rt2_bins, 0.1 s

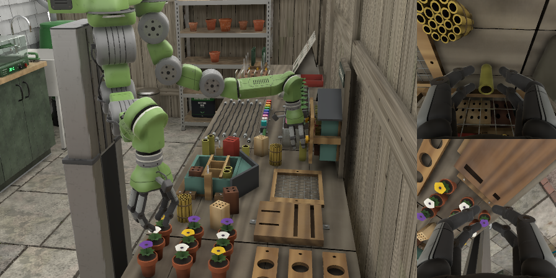R 292 -573 208, 1 1 -100, -71 -70 -1, 20, tips 19 -18 147, 18 18 147, -18 18 146, -18 -18 147. L 624 318 75, 17 0 -99, 0 100 0, 43, tips 18 29 147, 18 -29 147, -18 -29 147, -18 29 147. Base. Camera 609 -1493 771, -18 92 -35, 98 18 -3

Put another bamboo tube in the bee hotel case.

0 128 128 128 128 128 128 214 128 128 128 128 128 128 128 128 128 128 128 128 128 128 128 128 128 128 205 128 124 128 128 132 128 128 132 128 128 124 128 128 128 128
